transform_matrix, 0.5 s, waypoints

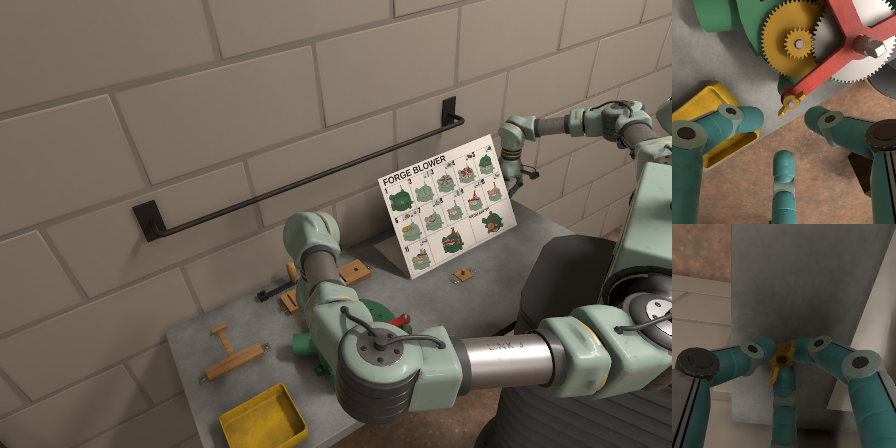R 441 -566 33, 0 0 -100, 72 69 0, 13, tips 0 -16 146, 11 7 146, -13 8 147. L 528 303 199, 0 -1 -100, -50 -87 0, 36, tips 0 26 146, 22 -13 147, -23 -13 147. Base. Camera 128 724 876, 51 -62 -59, -81 -57 -10
right matrix: -0.692 0.722 0.004 0.441 0.722 0.692 0.000 -0.566 -0.003 0.002 -1.000 0.033; gripper: 0.013; thumb: 0.000 -0.016 0.146; index: 0.011 0.007 0.146; middle: -0.013 0.008 0.147
left matrix: 0.868 -0.497 0.003 0.528 -0.497 -0.868 -0.007 0.303 0.006 0.005 -1.000 0.199; gripper: 0.036; thumb: 0.000 0.026 0.146; index: 0.022 -0.013 0.147; middle: -0.023 -0.013 0.147
base: 0.000 0.000 0.000

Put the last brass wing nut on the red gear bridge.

right matrix: -0.789 0.615 0.005 0.412 0.615 0.789 -0.007 -0.563 -0.008 -0.002 -1.000 0.067; gripper: 0.000; thumb: 0.000 -0.009 0.144; index: 0.005 0.003 0.143; middle: -0.006 0.000 0.142
left matrix: 0.868 -0.497 0.002 0.528 -0.497 -0.868 -0.009 0.303 0.006 0.007 -1.000 0.199; thumb: 0.000 0.026 0.147; index: 0.022 -0.012 0.146; middle: -0.022 -0.013 0.147
